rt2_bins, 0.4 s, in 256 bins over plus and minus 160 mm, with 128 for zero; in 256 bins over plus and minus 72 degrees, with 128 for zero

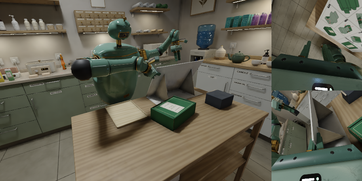R 426 78 218, 3 89 -46, 82 -28 -49, 3. L 353 463 250, 23 1 -97, 1 -100 -1, 39. Camera 922 -598 444, -68 63 -38, 70 72 -5

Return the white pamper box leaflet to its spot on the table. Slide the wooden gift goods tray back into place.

0 128 128 128 127 128 128 218 128 128 128 128 128 128 164
